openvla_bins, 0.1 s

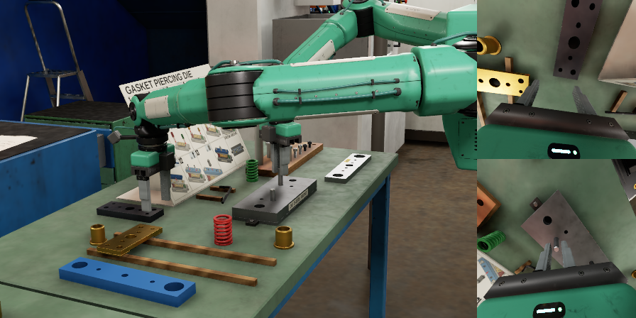R 103 25 1577, 2 96 27, 57 21 -80, 20. L -185 93 1428, 3 96 26, 43 -25 87, 70. Base. Camera 513, -3 -96 -26

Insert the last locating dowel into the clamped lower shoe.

128 127 128 128 128 128 47 128 128 128 128 128 128 162 128 128 128
